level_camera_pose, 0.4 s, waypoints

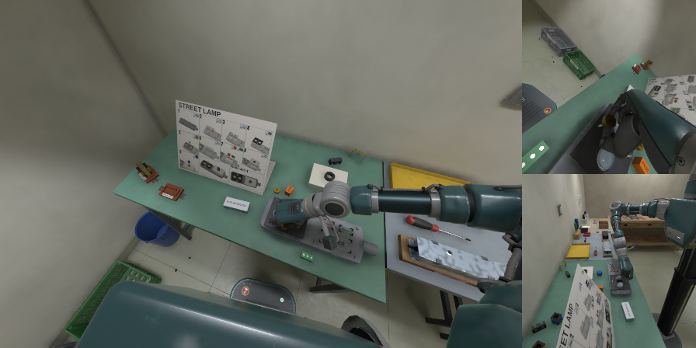R 78 586 195, -1 100 1, -99 -1 10, 10, tips 17 29 107, 18 64 108, 6 45 63, -10 43 56, -22 42 51. Base. Camera 1511, 0 82 57, 100 0 0
R520646299499600501401499510010t500500500i500500500m500500500r500500500l500500500 B500500500

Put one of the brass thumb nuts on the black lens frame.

R520649299499600502401498510000t500508496i502489494r500499500l501499501
